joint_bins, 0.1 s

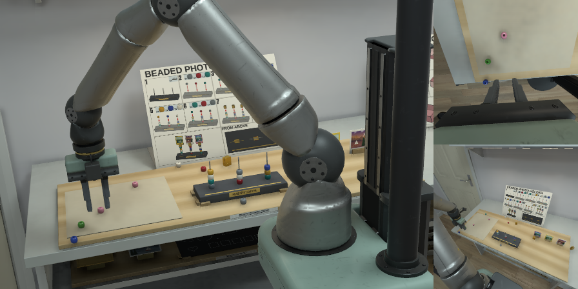R joints 20 32 -18 107 13 43 43, 450 -277 86, 0 0 -100, -100 -3 0, 28. Torso joints 492. Base. Camera 416 990 682, -18 -92 -36, -97 22 -6

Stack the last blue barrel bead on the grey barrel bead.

124 135 129 120 129 129 133 66 128 128 128 128
